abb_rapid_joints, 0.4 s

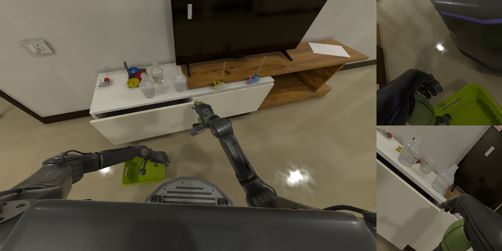R joints 12 7 -28 106 3 -52 10, 522 -30 436, 39 16 -91, 84 35 42, 96, tips 15 -12 123, 21 104 125, 4 106 126, -13 107 122, -28 104 102. L joints 35 38 -88 70 89 -29 -64, 343 188 146, -3 15 -99, -14 98 15, 45, tips 15 -17 124, 21 -76 125, 4 -77 125, -12 -78 122, -27 -79 109. Torso joints 15. Base. Camera 92 3 973, 57 2 -82, 4 -100 0
T_ROB_R: MoveAbsJ [12.4,7.4,-27.5,106.4,3.3,-52.2,10.2], vmax, fine, tool0;
T_ROB_R: g_MoveTo 96.0;
T_ROB_R: Set_thumb [15.2,-12.2,123.0];
T_ROB_R: Set_index [20.7,104.1,124.8];
T_ROB_R: Set_middle [3.7,105.6,125.8];
T_ROB_R: Set_ring [-12.7,107.1,121.6];
T_ROB_R: Set_little [-28.1,104.4,102.2];
T_ROB_L: MoveAbsJ [35.2,38.4,-87.9,70.4,88.6,-29.0,-64.1], vmax, fine, tool0;
T_ROB_L: g_MoveTo 45.0;
T_ROB_L: Set_thumb [15.2,-16.8,123.9];
T_ROB_L: Set_index [21.0,-76.5,125.1];
T_ROB_L: Set_middle [3.7,-77.1,124.9];
T_ROB_L: Set_ring [-12.3,-77.6,121.5];
T_ROB_L: Set_little [-27.5,-79.5,109.5];
Set_torso [15.5];
Set_base [0.0,0.0,0.0];

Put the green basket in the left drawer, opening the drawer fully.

T_ROB_R: Set_thumb [14.9,-12.0,123.1];
T_ROB_R: Set_index [20.8,106.2,124.6];
T_ROB_R: Set_middle [3.7,105.8,125.8];
T_ROB_R: Set_ring [-12.8,106.5,121.5];
T_ROB_R: Set_little [-28.1,104.3,102.2];
T_ROB_L: MoveAbsJ [31.3,33.8,-85.1,61.5,93.5,-28.0,-73.1], vmax, fine, tool0;
T_ROB_L: g_MoveTo 45.4;
T_ROB_L: Set_thumb [15.3,-16.5,123.9];
T_ROB_L: Set_index [21.0,-76.7,125.1];
T_ROB_L: Set_middle [3.8,-77.3,125.0];
T_ROB_L: Set_ring [-12.4,-77.4,121.5];
T_ROB_L: Set_little [-27.4,-79.3,109.5];
Set_base [-0.2,0.0,0.0];
